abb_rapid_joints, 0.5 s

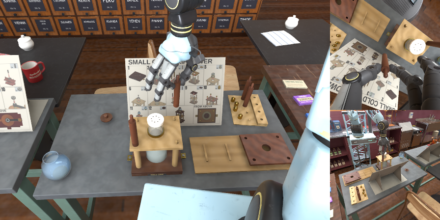R joints 19 27 48 120 -27 45 -83, 562 199 300, -1 1 -100, -63 78 2, 15, tips 0 -20 175, 30 94 176, 0 18 178, -30 94 176. Torso joints 542. Camera -33 167 765, 70 9 -71, 13 -99 1
MoveAbsJ [18.8,26.9,48.4,119.9,-27.2,44.9,-82.6], vmax, fine, tool0;
g_MoveTo 14.6;
Set_thumb [0.0,-19.7,175.1];
Set_index [30.3,94.3,176.1];
Set_middle [0.0,18.3,177.5];
Set_ring [-30.3,94.4,176.1];
Set_torso [542.1];

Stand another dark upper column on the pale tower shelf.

MoveAbsJ [8.4,26.0,50.9,119.5,-25.7,46.2,-70.5], vmax, fine, tool0;
g_MoveTo 0.4;
Set_thumb [0.0,2.7,165.4];
Set_index [30.3,94.1,176.2];
Set_middle [0.0,-16.7,159.7];
Set_ring [-30.3,94.3,176.1];
